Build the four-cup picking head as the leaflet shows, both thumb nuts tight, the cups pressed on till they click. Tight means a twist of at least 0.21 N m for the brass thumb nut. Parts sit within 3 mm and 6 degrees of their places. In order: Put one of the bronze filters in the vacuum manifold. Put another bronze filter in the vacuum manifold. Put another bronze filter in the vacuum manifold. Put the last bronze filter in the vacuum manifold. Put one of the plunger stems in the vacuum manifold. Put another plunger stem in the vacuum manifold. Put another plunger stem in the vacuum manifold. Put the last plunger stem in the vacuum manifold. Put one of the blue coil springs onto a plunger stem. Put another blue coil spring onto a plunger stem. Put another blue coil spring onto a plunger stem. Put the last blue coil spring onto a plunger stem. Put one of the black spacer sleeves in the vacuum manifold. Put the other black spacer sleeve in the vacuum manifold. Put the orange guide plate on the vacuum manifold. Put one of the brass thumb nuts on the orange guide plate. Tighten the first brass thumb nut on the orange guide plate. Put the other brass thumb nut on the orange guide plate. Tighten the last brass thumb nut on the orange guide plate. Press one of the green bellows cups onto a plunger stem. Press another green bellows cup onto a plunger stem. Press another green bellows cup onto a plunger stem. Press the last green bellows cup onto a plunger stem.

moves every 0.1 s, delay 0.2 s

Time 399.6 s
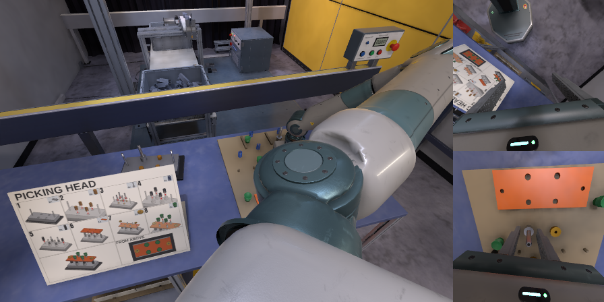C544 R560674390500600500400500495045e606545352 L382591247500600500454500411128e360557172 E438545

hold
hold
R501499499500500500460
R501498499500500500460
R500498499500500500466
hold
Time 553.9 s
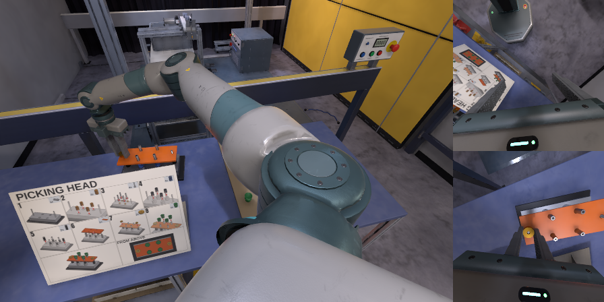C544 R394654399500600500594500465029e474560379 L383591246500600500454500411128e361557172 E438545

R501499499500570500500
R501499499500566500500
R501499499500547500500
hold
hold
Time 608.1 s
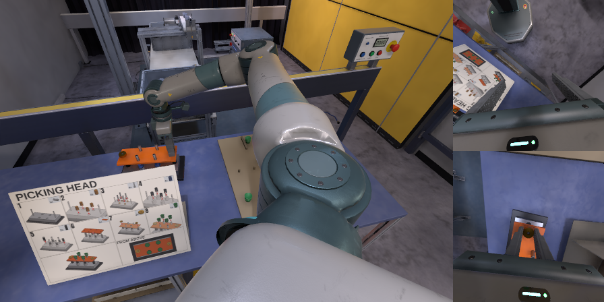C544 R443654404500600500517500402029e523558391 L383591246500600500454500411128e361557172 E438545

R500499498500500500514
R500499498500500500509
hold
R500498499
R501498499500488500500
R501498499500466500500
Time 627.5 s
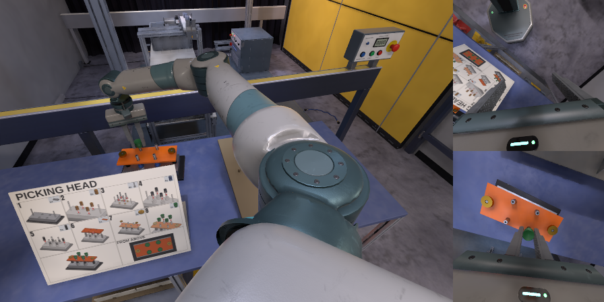C544 R410648407500600500407500464027e491562386 L383591246500600500454500411128e361557172 E438545

R501504498
hold
hold
R501502498
R501500498
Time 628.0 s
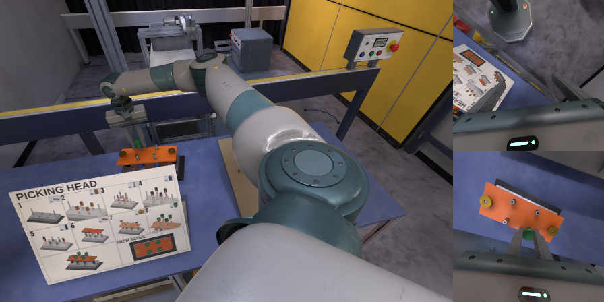C544 R409649407500600501407501464027e490563386 L383591246500600500454500411128e361557172 E438545

R501498498
R501497498
hold
hold
hold
hold
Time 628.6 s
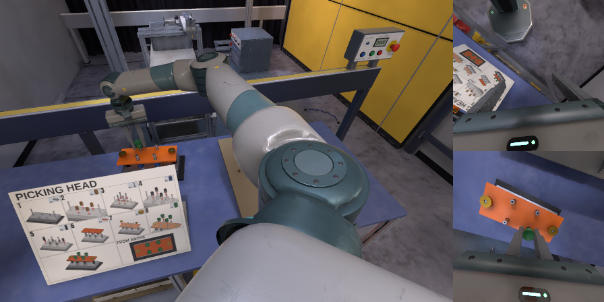C544 R410649407500600500407500464027e491563386 L383591246500600500454500411128e361557172 E438545

R501497499500500500517
hold
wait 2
R500495498
R500488498
R503476499500501500500
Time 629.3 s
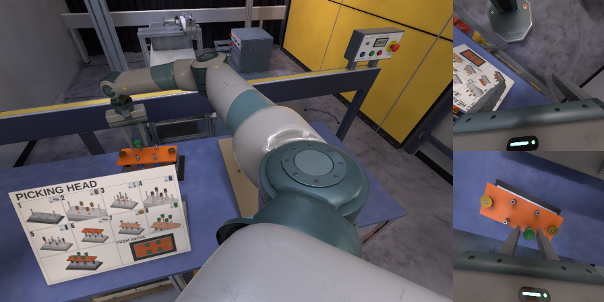C544 R410648407500600500407500464044e491562386 L383591246500600500454500411128e361557172 E438545

R508462501500503500500
R519459505500508500500
R534467510501514501500
R548483514501519500500
R555496517501522500500
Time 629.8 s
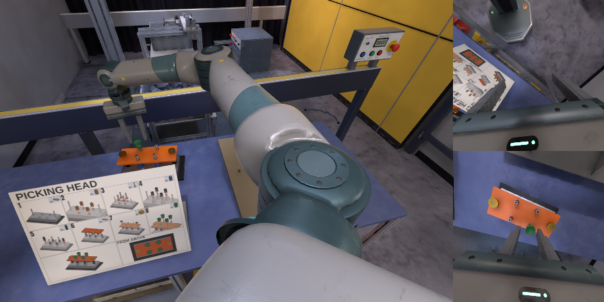C544 R411640407500600500406500465044e495558387 L383591246500600500454500411128e361557172 E438545

R557505518500523500500
R558510518500524500500
R558511518501524500500
R558511517501524500500e545501501
R558511517501523499500e543500499
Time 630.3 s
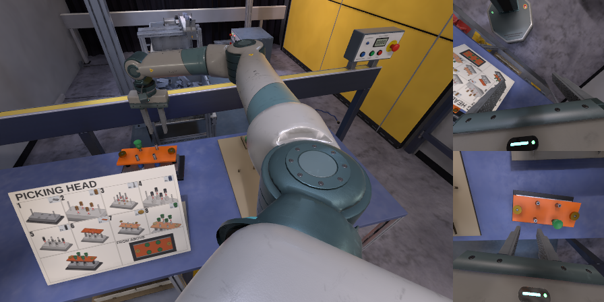C544 R431636414500600501400500494044e515556391 L383591246500600500454500411128e361557172 E438545

R558511517501523499500e540500498
R558511517501523499500e538500497
R557510518501524500500
R558510518501524500500
R558510518501524500500
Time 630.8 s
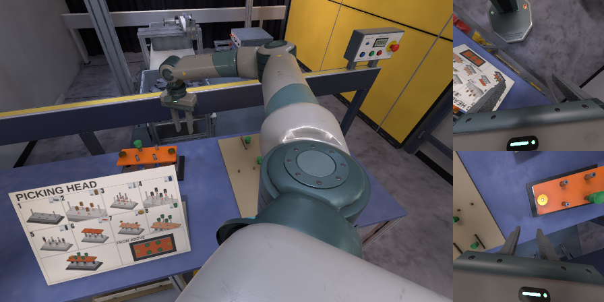C544 R458642423501600503405500532044e535557391 L383592246500600500454500411128e361557171 E438545

R558510517501524499500
R558511517501523499500
R558511517501523499500
R558511517501523499500
R558511517501524499500
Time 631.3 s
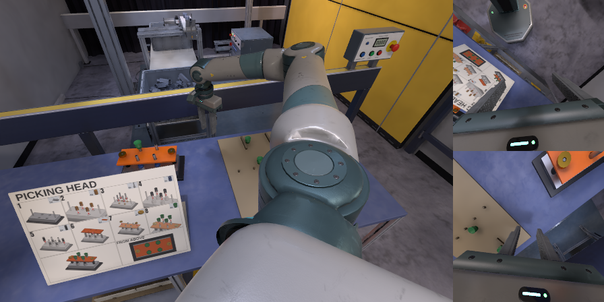C544 R482647431503600503422500563044e552557387 L383591246500600500454500411128e360557171 E438545

R558510517501524499500
R558511517500524499500
R558512518501523499500
R556516517501523499500
R553521516501521499500
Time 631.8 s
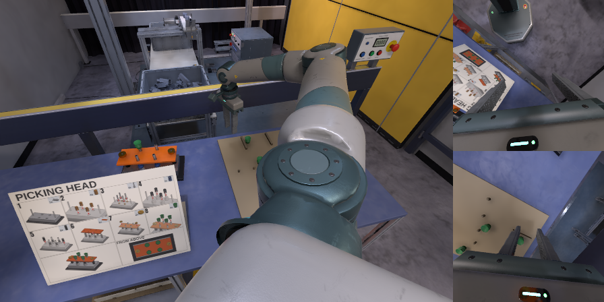C544 R504652438505600503446500584044e564556383 L383591246500600500454500411128e360557171 E438545

R542524511500517499500
R527523507500511499500
R512517503501505500500
R504509500
hold
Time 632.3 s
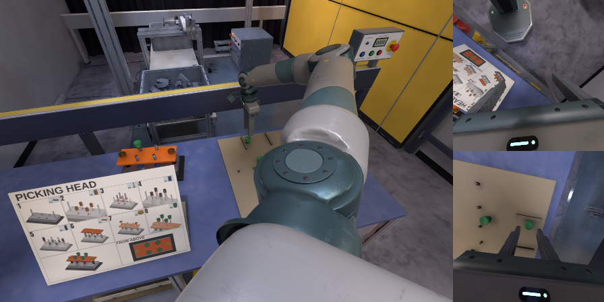C544 R526660445507600501474501596044e566557382 L382591246500600500454500411128e360558171 E438545

hold
hold
hold
R500499499
hold
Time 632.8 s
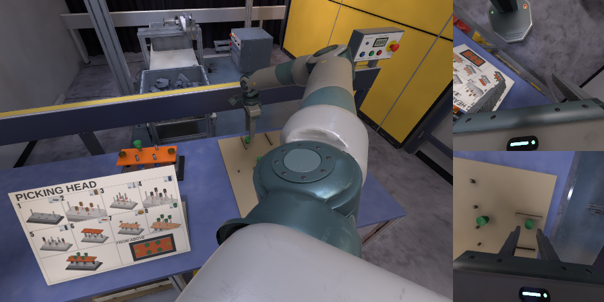C544 R528664446507600502476500597044e566557382 L382591246500600500454500411128e360558171 E438545

R499499499
hold
hold
hold
R500498499
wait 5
R501498498
hold
hold
hold
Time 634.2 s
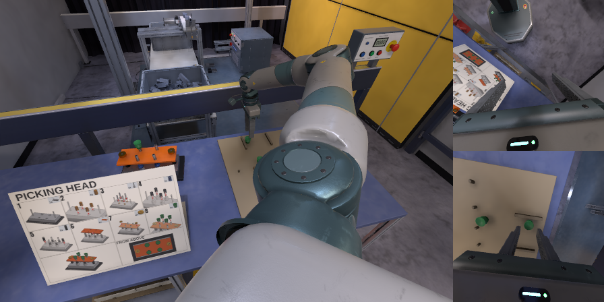C544 R527664446507600502476500597044e566557382 L382591246500600500454500411128e360558171 E438545

R500505499
R500513499
R500525499
R500531499
R501528499
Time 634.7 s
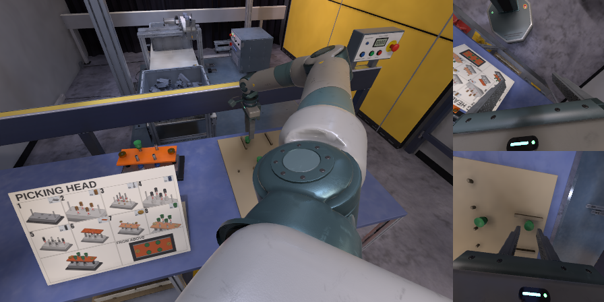C544 R527667446507600501476500597044e565558383 L382591246500600500454500411128e360558171 E438545

R501520498
R501510498
hold
hold
hold
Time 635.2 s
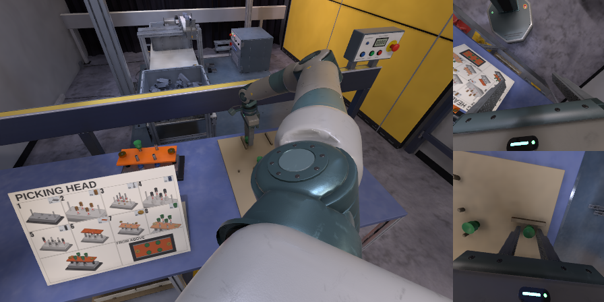C544 R527677446507600501476500597044e560561384 L382591246500600500454500411128e360558171 E438545

hold
R501498499500500500460
R501498499500500500460
R501498499500500500472
hold
R500495499
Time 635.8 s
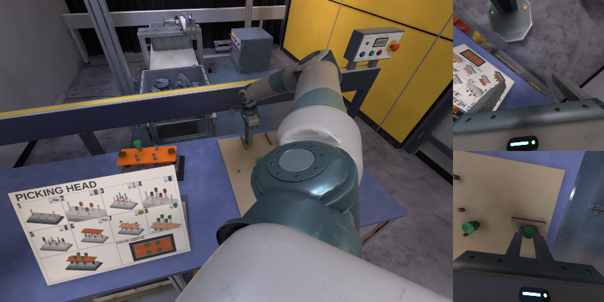C544 R528677446507600501476500597027e560561384 L382591246500600500454500411128e360558171 E438545

R500488499
R498474498500499500500
R493459496500497500500
R483451492500492500500
R470454487500487500500
R464465486500484500500
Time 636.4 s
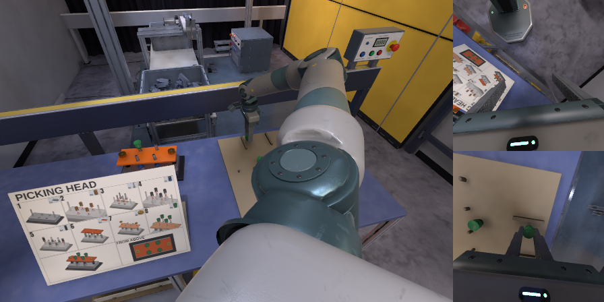C544 R527670446507600502475500597027e563559383 L382591246500600500454500411128e360557171 E438545

R467477488500486500500
R477488491499490499500
R488494495
R496497497500498500500
hold
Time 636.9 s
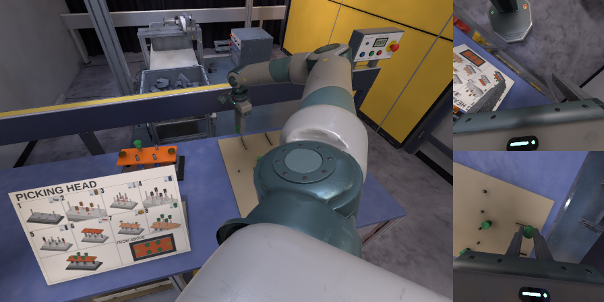C544 R514656441506600503457500590027e565556383 L382592246500600500454500411128e360558172 E438545

hold
hold
R494497497500497500500
R486496494500494500500
R472492489500488500500
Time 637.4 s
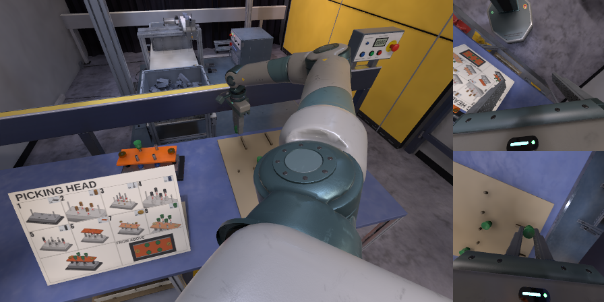C544 R513656441506600503456500590027e565556383 L382591246500600500454500411128e360558171 E438545

R461490485500483500500
R453488482500479500500
R449487481500477500500e475501510
R449486481500477500500e473500510
R448486481500477500500e470498510
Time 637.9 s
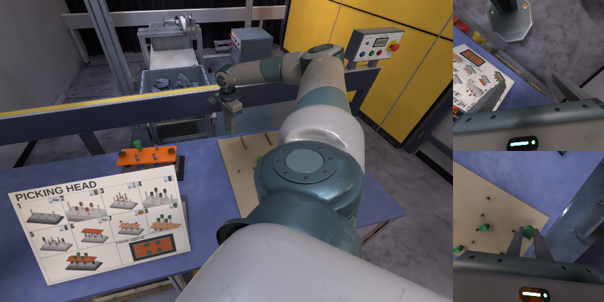C544 R504654438506600504443500582027e561557384 L382591246500600500454500411128e360558171 E438545

R448486480500477500500e469499509
R448486480500477500500e468501508
R448487480500477500500e466501508
R449487480500477500500
R449487481500477501500
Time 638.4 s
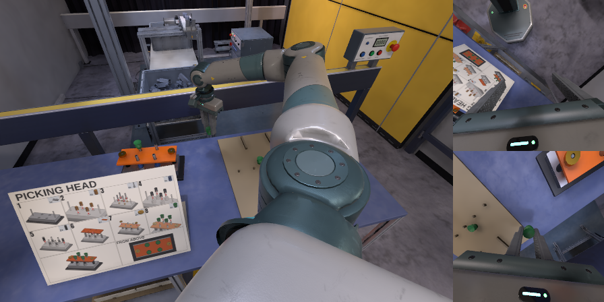C544 R479648429504600506417500555027e550557388 L383591246500600500454500411128e360557171 E438545

R448486481500477501500
R448486480500477500500
R448486480500477500500
R448487480500477500500
R448487480500477500500
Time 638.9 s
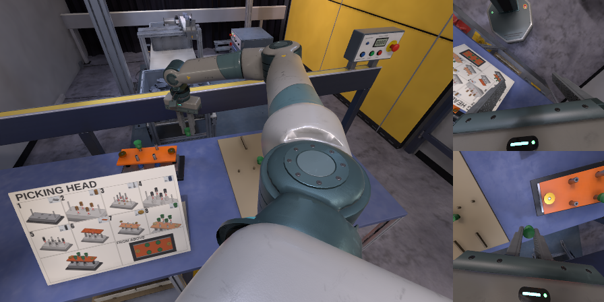C544 R457643422502600507403500524027e535557391 L383591246500600500454500411128e360557171 E438545

R448489480500477500500
R449493480500478501500
R456503483500481501500e459502497
R466512486500485501500e464504497
R481517492501491500500
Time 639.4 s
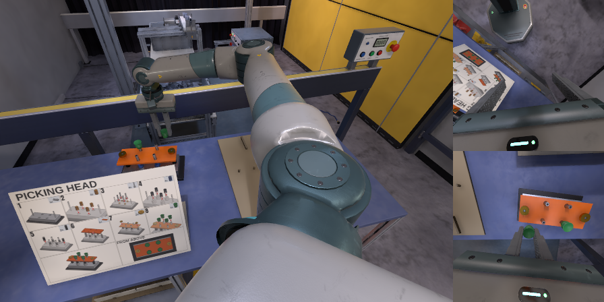C544 R437639414500600507400501493027e517557391 L383591246500600500454500411128e361557172 E438545

R492516495
R498509498
hold
hold
hold
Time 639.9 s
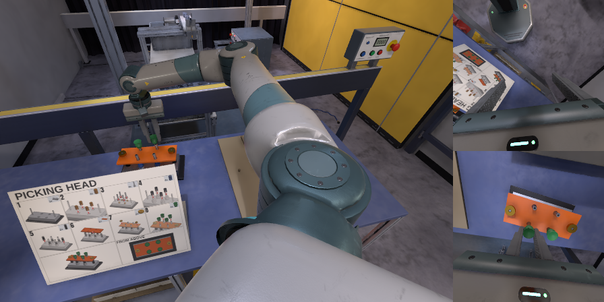C544 R426644410499600507403500477027e509558390 L383591246500600500454500411128e361557172 E438545

hold
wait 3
R501502498
R501505498
R501507498
R501507499
